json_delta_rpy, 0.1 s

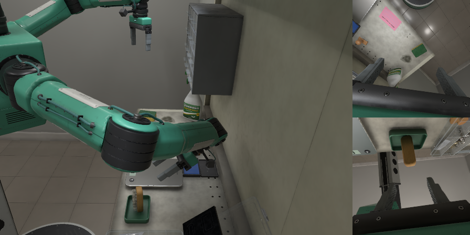R 347 -494 165, -76 32 -57, -40 -92 0, 64. L 591 -1 429, 0 0 -100, 0 100 0, 110. Camera -52 -1043 716, 57 68 -47, 78 -62 4

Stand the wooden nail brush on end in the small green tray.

{}
